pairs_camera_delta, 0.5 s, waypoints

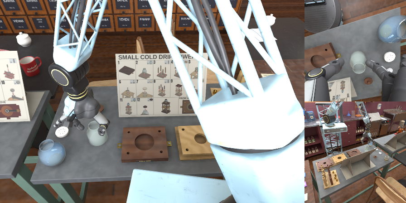R -235 103 776, 0 70 71, -96 -20 19, 62, tips 0 -44 176, 30 125 157, 0 41 178, -30 125 157. Camera 765, 1 -70 -71

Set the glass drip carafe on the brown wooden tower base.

position x=-2 y=-22 z=+29 rotation rx=-0.2 ry=-0.9 rz=-0.9 grip=+1 thumb thumb_x=+0 thumb_y=+0 thumb_z=+0 index index_x=+0 index_y=+0 index_z=+0 middle middle_x=+0 middle_y=+0 middle_z=+0 ring ring_x=+0 ring_y=+0 ring_z=+0
